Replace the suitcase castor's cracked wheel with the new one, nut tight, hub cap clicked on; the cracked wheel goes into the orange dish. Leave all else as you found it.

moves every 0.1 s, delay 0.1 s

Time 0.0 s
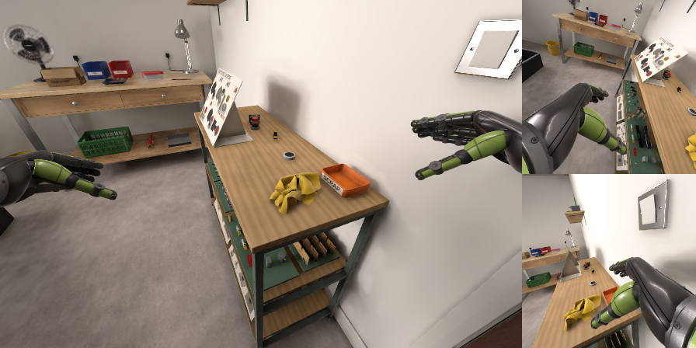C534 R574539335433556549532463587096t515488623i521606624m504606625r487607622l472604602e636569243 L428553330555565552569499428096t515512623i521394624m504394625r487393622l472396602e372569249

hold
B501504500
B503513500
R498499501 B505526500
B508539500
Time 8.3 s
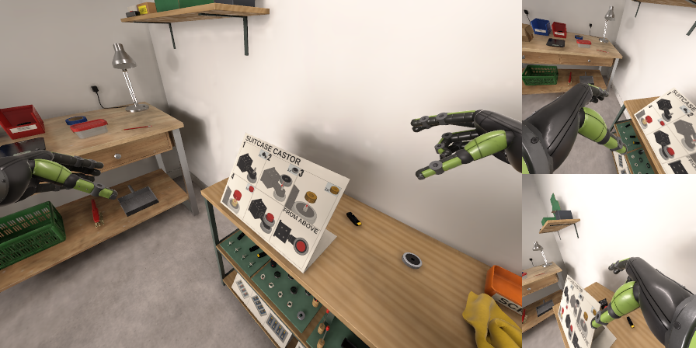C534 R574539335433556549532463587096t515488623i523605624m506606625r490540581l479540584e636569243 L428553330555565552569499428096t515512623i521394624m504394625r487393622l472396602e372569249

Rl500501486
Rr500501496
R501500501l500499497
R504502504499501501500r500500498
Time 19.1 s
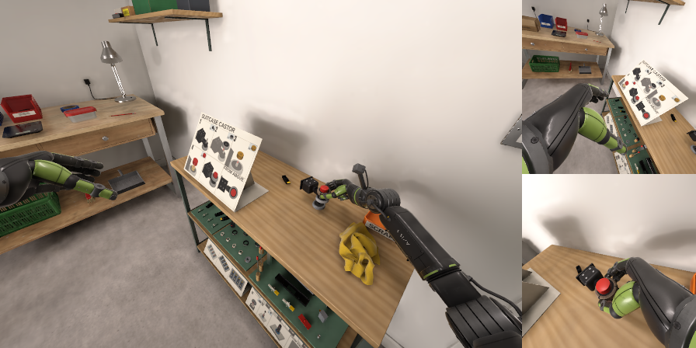C534 R560619399428560536549506587038t515521624i524578625m505570624r490543556l478542551e600600285 L428553330555565552569499428096t515512623i521394624m504394625r487393622l472396602e372569248

hold
hold
hold
hold
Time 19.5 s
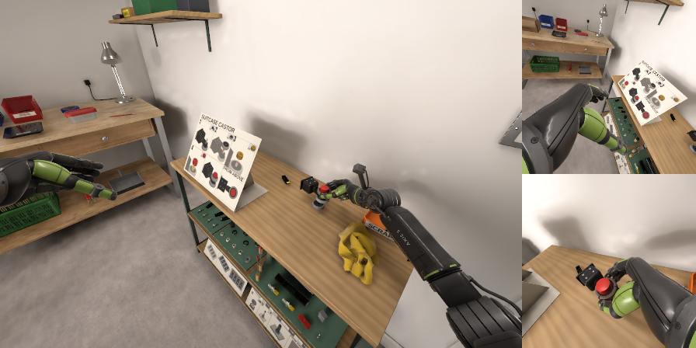C534 R560619399428560536549506587038t515521624i524578625m505570624r490543556l478542551e600600286 L428553330555565552569499428096t515512623i521394624m504394625r487393622l472396602e372569248

hold
Rt503535488i497475494m501490497
Lr500502500
Li501500500m501500500r500520501l501508504
Li502500500r501552487l503537506
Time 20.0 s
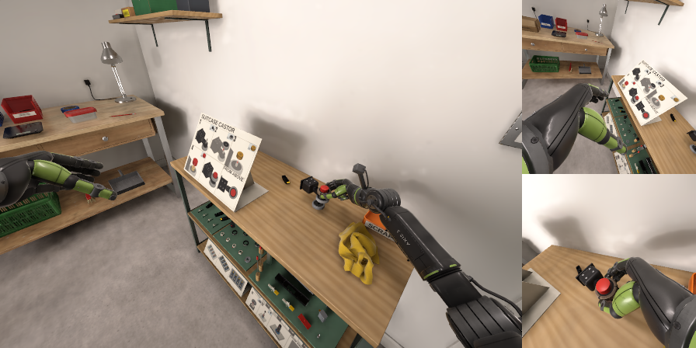C534 R560619399428559536549506587038t514521624i523578625m505570624r490543556l478542551e600600286 L428553330555565552569499428096t515512623i521394624m504394625r487395622l472396602e372569248

Lm502500500r502563458l507561486
Li502500500r502543447l506555457
Lr502515460l504527453
Lr501502486l501504471
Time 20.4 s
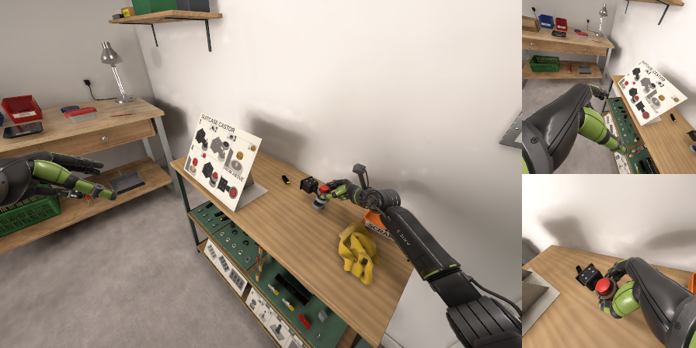C534 R560619399428559536549506587038t514521624i523578625m505570624r490543556l478542551e600600286 L428553330555565552569499428096t515512623i523395624m506394625r489460576l479461578e372569248

Lr500500498l500499491
R499499498 L502500500t500495501i500507501m500506500r500500497l501500497
R492499491501495500500 L510507504500504500500t500488501i500515501m500512500
R484500484501490501500 L518514509500508499500t500488501m500512500l500500499
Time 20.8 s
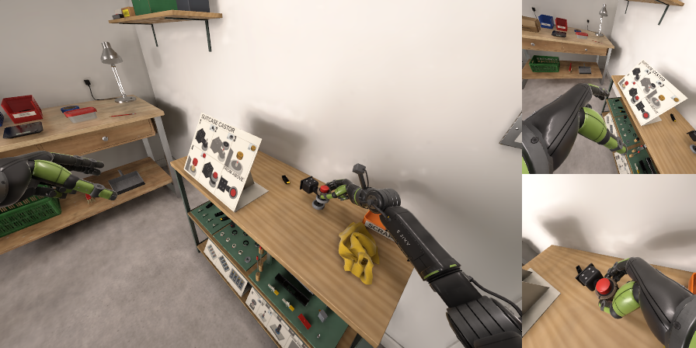C534 R560619399428559537549506587038t514521624i523578625m505570624r490543556l478542551e600600286 L428553330555565552569499428096t515511623i524396625m506395625r490460569l479461561e372569248

R477501477501486501500 L525520514500511499500t500494500i500504500m500510500
R471501473501484501500t505534489m501491498 L529522517501513499500t500495500i500502500
R468501471501483501500 L531523517501513499500t500494501i500503500m500502500r500500499
R468501470501482501500 L531524517501513499500t500484501i499509500m500505500r500500497l500499498
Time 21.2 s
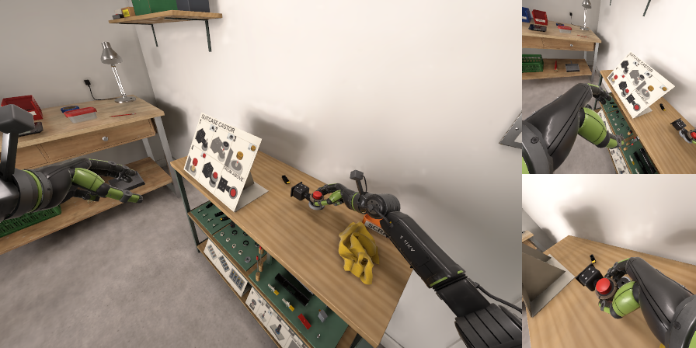C534 R551620390422558523532505594038t514521624i523578626m505570625r490543556l478542551e602601282 L438561336563565543558499418077t515500624i524408626m506409625r490460567l479461560e375576254

R468500470501482501500 L531524517501513499500t500494500i500501500m500503500r500500499l500500499
R468501471501482501500t505533489i497476494 L531524518500513498500t500503499i500498500m501500500l500500501
R468502471501482501500 L531524518500513498500m500498500r500500501l500500501
R470504473501483501500 L531524518501513499500m500498500
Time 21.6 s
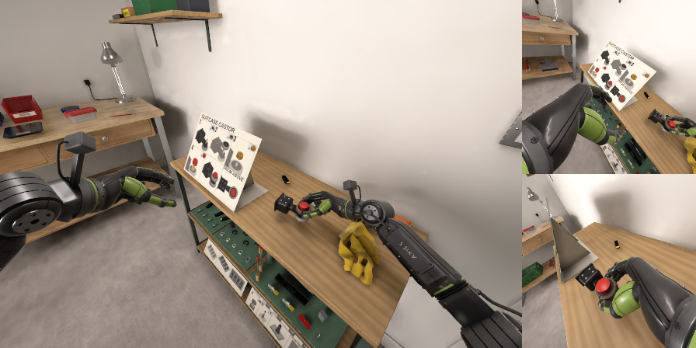C534 R535621375418558500504505600038t514521624i523578625m505570625r490543556l478542551e603603280 L453574345572563528538498408067t515493625i524411626m506411625r490460565l479461559e384588264

R477511479501487501500 L531524517501513499500
R485518486500491501500e489511498 L531523517501513499500
R493520493 L532523518501512499500
R498517498 L532523519501512499500
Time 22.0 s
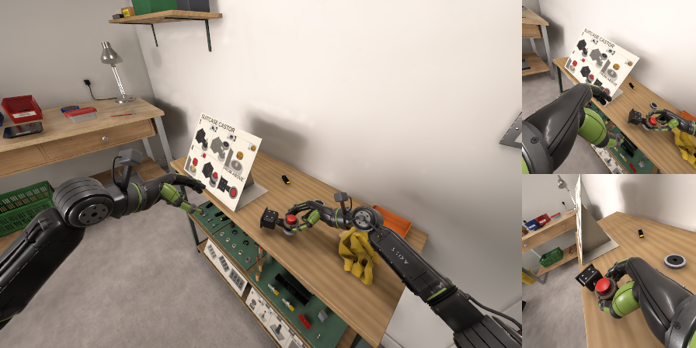C534 R527626367419557487487504599038t515521624i523578625m505570625r490543556l478542551e600606279 L465583351577562516521498402071t515497624i524410626m506410625r490460566l478461559e390594270

R501513499 L531524518500513498500
R500508499t503526493i498482496m501493498 L531524518500513498500
R500503499t501509498i499494499m500498499 L531524518501513499500
R501500499t500499500i500501500m500501500 L531524518501513499500
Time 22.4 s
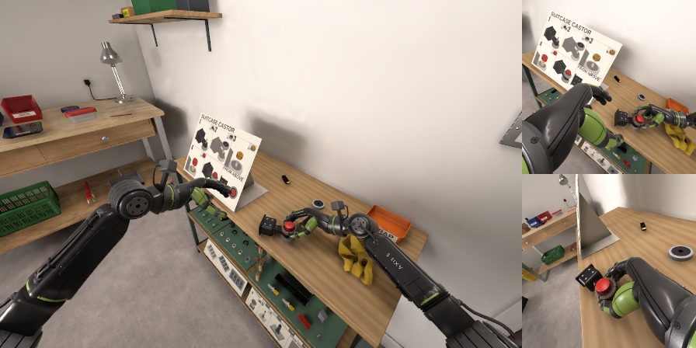C534 R526632366419556487486504599038t515520624i524578625m506570625r490543556l478542551e598608278 L481595360580561499500498400071t515497624i524410626m506410625r490460566l478461559e403600280

R502491499t499497500i500503500m500503500 L531523519501512499500
R504480499500500499500t499495500i499504500m500505500 L532524519500512499500
R503474499500501494500t500483499i500516499m500520500r500498504l501498503 L532524518500513499500
R502476498500503488500t500485500i500514500m501522500l500499503 L531523517501513499500
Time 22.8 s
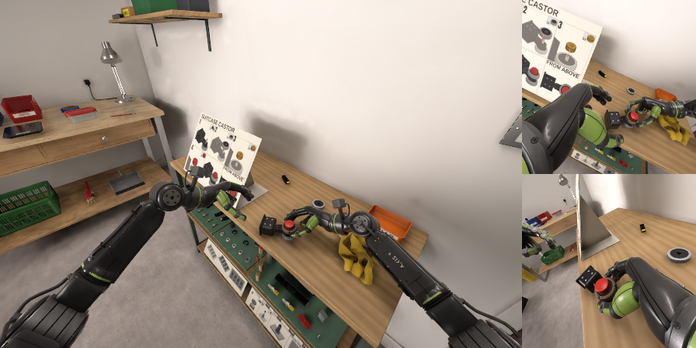C534 R527628366419557487486504599045t515517624i524581625m505573625r490543556l478542551e599607279 L493605367579560485483499402071t515497624i524410626m506410625r490460566l478461559e413601286

R500482497500504485500t500490500i500506500m501520499r500498507l501498505 L528520515501511499500
R498489497500505483500i500497500m501504500r500500504l500499503 L522516512501508499500
R497491497500505482500t500501500m500497500r500500503l500500502 L512509506501504499500
R497491497500505482500m500494501r500500502l500500502
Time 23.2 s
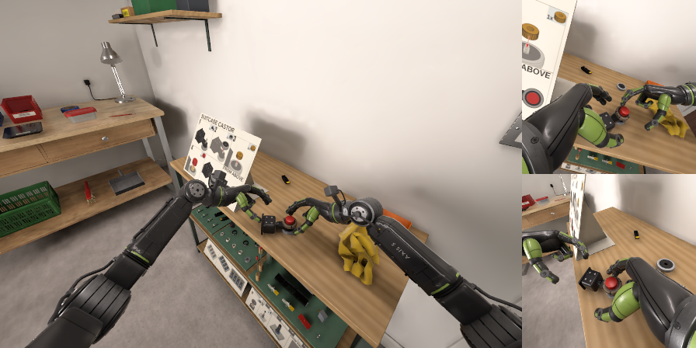C534 R527622366431572491493506600075t515503624i523592625m506596625r490541562l478540556e603600282 L505614373576559472466500406071t515497624i524410626m506410625r490460566l478461559e428599295

R496491497500505482500r500500502
R496492497500505482500r500500502
R497492498500505483500r500500502l500500501e486493517
R497493498500505483500l500500501
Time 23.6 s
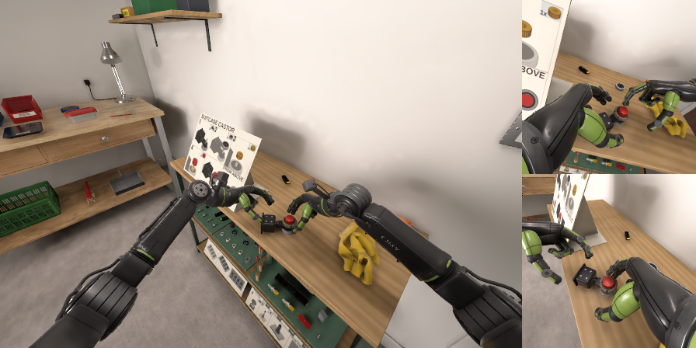C534 R528619365452588496503506600070t515504624i524590625m506590625r490541564l478540558e601595288 L506615373576559472465500406071t515497624i524410626m506410625r490460566l478461559e430599295

R496493497500505482500r500499501
R496492497500505482500
R496492497500504482500l501500501
R497493498500504482500 L500499499
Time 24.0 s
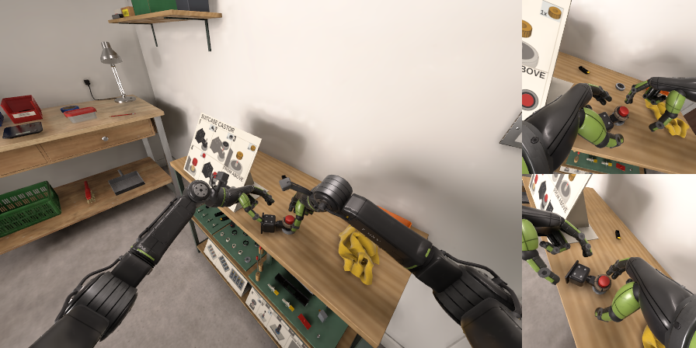C534 R527617365476597499512504599070t515504624i524590625m506590625r490540566l478540559e595591296 L506615373576559472465500406071t515497624i524410626m506410625r490460566l478461559e430599295

R497494498500504485500l501499501e484486516
R497494498500504489500e489484514
R499496498500502494500e493488509
hold
